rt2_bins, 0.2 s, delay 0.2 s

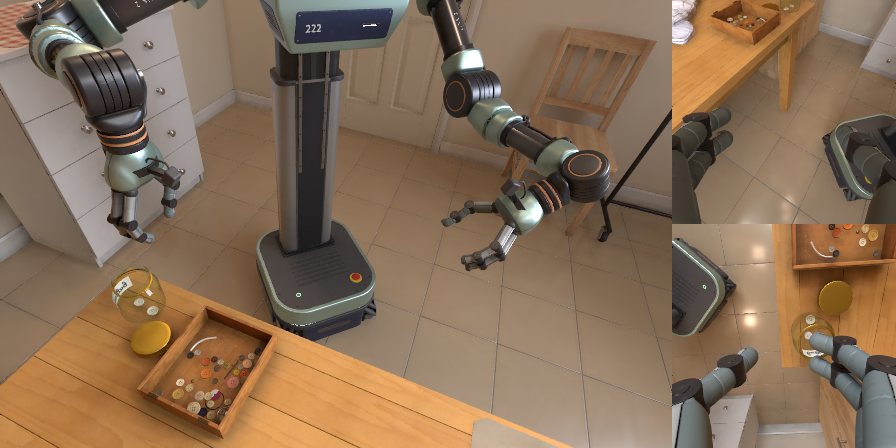R 409 -458 202, 0 0 -100, 70 -71 0, 45, tips 0 -32 145, 12 30 146, -12 30 146. L 585 57 152, -20 -78 -59, -96 27 -2, 92, tips 0 55 145, 12 -54 146, -12 -54 146. Camera 937 -386 639, -66 33 -68, 39 92 6

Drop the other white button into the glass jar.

1 128 128 128 128 128 128 164 128 128 128 128 128 128 128 128 128 128 128 128 128 128 128 67 128 128 128 128 128 128 128 128 128
